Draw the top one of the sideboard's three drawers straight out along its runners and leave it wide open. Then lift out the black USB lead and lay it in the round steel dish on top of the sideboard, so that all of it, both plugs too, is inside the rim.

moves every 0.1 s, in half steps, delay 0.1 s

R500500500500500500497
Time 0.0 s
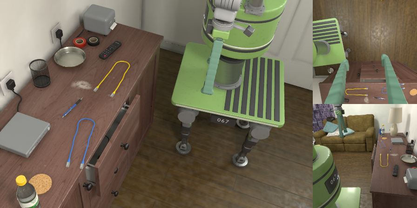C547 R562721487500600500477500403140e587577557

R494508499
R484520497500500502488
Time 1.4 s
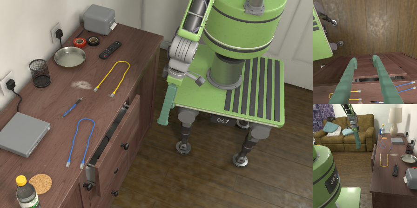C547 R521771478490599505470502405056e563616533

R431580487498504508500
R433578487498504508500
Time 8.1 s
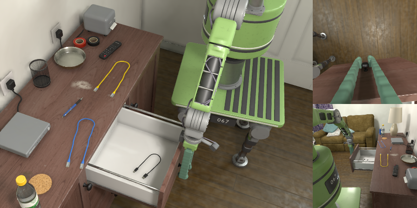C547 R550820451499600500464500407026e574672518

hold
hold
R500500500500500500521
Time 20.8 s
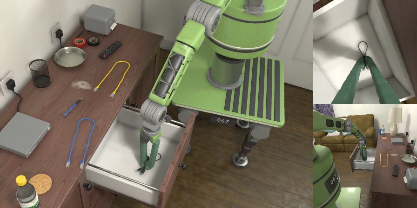C547 R511827462498600498578500437001e555688531

hold
hold
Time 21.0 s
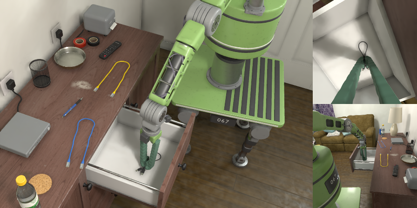C547 R512827462498600498578500437000e555688531

hold
hold
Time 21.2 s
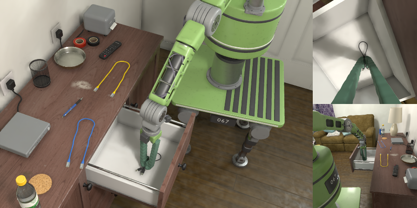C547 R512827462498600498578500437000e555688531

hold
hold
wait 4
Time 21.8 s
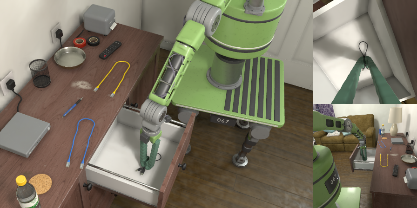C547 R512827462498600498578500437000e555688531

hold
hold
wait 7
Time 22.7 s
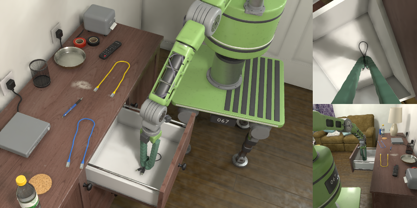C547 R512827462498600498578500437000e555688531

hold
hold
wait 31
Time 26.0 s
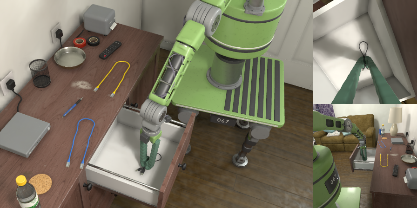C547 R512827462498600498578500437000e555688531

hold
R500500502
R504502509500496502500
R508504520498490502500
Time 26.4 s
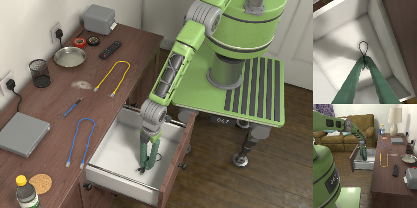C547 R512827462498600498578500438000e555686530

R513502534498484502500
R518504547498480500500
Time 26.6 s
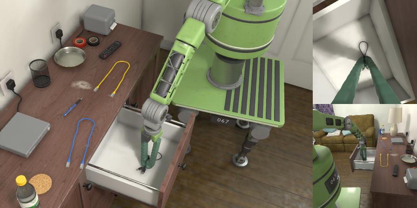C547 R513827465497600496581500441000e553679529

R522504556498476500500
R522506558498474502500
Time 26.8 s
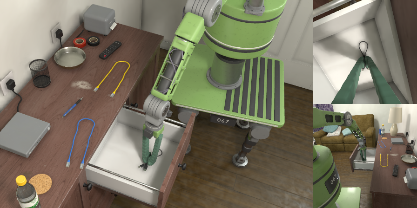C547 R515828471497600495586500448000e552672529

R522506558500474502500
R522506556500478500500
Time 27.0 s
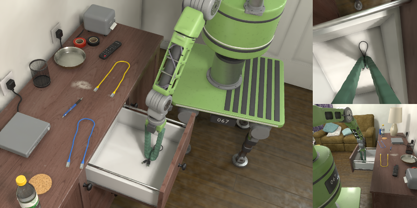C547 R518829479497600493592500460000e551666529

R520504549500488500500
R517504543
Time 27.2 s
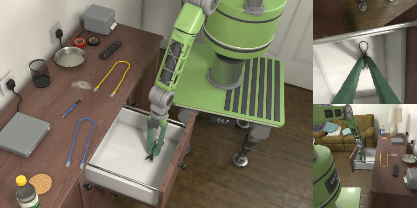C547 R520829484497600492593500465000e549663530

R516504538
R514504538
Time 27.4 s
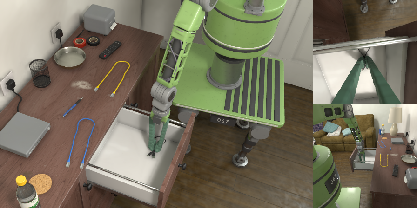C547 R522830488497600492593500464000e549661530

R512502531502500498500
R511502525
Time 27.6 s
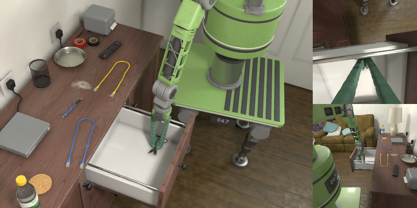C547 R522830491497600492593500464000e548659531

R507502516
hold
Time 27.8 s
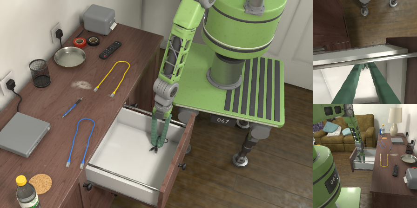C547 R524830494497600493593500464000e548659531

hold
hold
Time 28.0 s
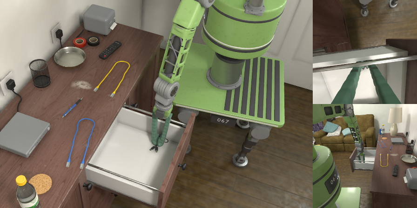C547 R523830494497600493593500464000e548659531

hold
hold
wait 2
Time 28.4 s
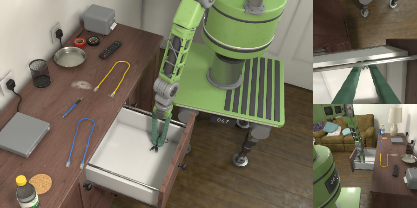C547 R524830494497600493593500464000e548659531

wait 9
R497490487
R490478473
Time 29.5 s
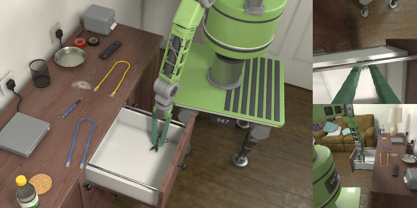C547 R524830494497600493593500464000e548659531

R484458460
R482440453
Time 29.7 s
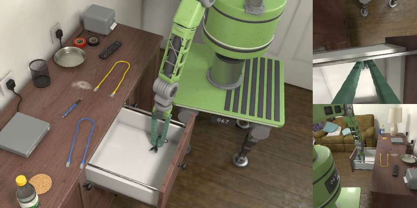C547 R522825489497600493593500464000e549657530

R486416462500502500500
R494402482500504500500
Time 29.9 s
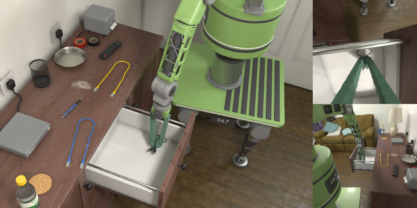C547 R520819485497600493593500464000e550650530

R497394493
R498392498500504500500
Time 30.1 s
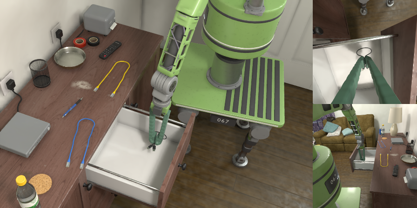C547 R520807483497600493593500463000e551640531

R500392500500506500500
R500392502500506500500
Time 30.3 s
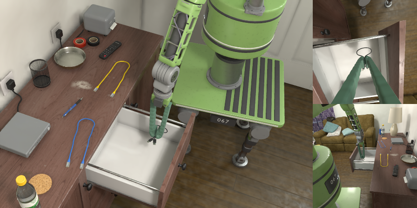C547 R520795483496600492592500461000e553629533

R500392500
R498394502502504498500
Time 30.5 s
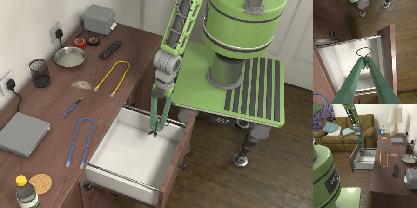C547 R520783483496600492591501459000e555619536

R493394505502506498500
R485396511500508500500
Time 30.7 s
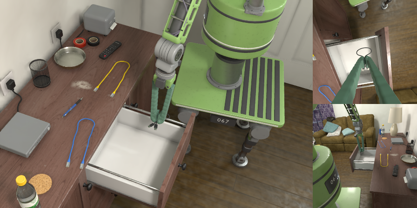C547 R519768484496600492590501457000e557611540

R470404524500510500500
R455416539500512500500
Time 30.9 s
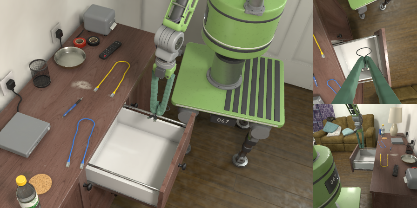C547 R517760485495600492589501454000e558603545

R436436549500514500500
R427458560500516500500
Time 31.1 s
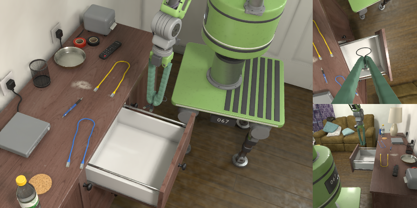C547 R511751490494599491587501450000e556598551

R420478564500516502500
R417490568500516502500
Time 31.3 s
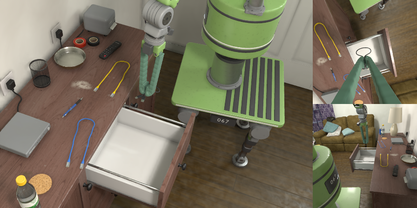C547 R503747497494599491583500445000e552596556

R415496567502516502500
R415500567502516502500
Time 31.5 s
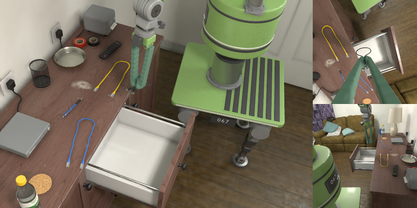C547 R493746504493599491580500440000e548597560

R415502567500518502500
R415500569499518504500
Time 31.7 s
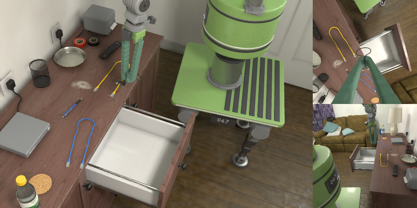C547 R484746512492599492576500435000e543598564

R417500570499516504500
R417500568499516504500
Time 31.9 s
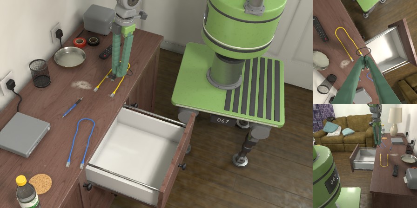C547 R472746521491599491570500429000e539599568

R415500567500516502500
R415500567500516502500
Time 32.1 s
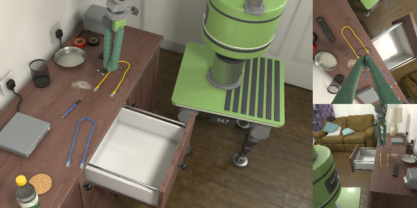C547 R465746527490599491567500426000e534601573

R417502570499516504500
R415500569501516504500
